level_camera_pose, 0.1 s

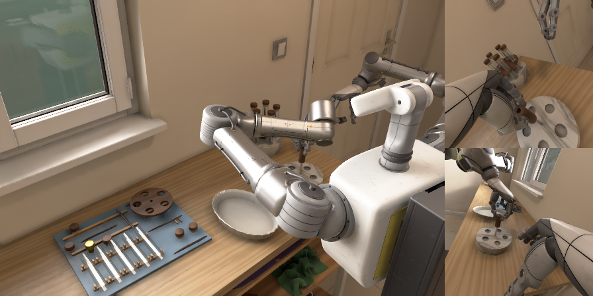R 459 774 1409, -12 93 -35, -97 -18 -16, 104, tips 9 -10 133, 25 112 135, 6 113 135, -11 113 131. L 287 805 1248, -1 100 1, 35 1 -94, 16, tips 16 -32 134, 26 -64 135, 6 -64 135, -11 -46 60. Base. Camera 1799, 0 54 84, 100 1 0
R615694602488593465403482484104t500500500i500500500m500500500r500500500 L572701562499600501535501406016t500500500i500500500m500500500r500500500 B500500500

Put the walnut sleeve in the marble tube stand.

L572708562499600501535501406001t500489497i499506498m500505498r500501501
